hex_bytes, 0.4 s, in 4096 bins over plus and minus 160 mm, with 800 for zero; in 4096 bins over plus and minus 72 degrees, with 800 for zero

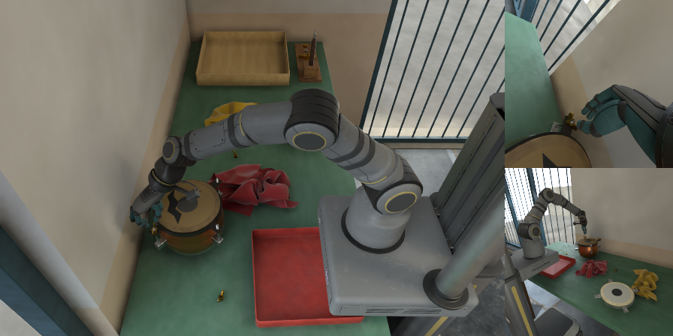R -251 756 539, -4 100 7, -87 0 -49, 12, tips 13 27 104, 17 51 105, 3 52 105. Base. Camera 945, 0 73 69, 100 0 0

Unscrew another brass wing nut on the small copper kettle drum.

7FE7EE8EA800800800DA0800800800800800800800800800800800800
